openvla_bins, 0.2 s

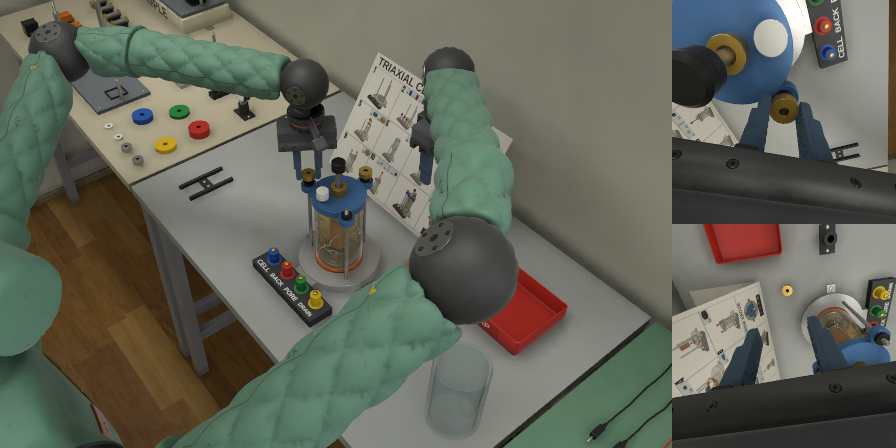R 186 -100 1311, 0 71 70, -73 48 -48, 47. L -55 -103 1404, 1 71 71, -100 7 -6, 27. Base. Camera 1151, -1 -71 -71

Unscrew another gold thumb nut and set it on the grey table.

128 128 128 128 128 128 110 128 128 128 127 71 73 0 128 128 128
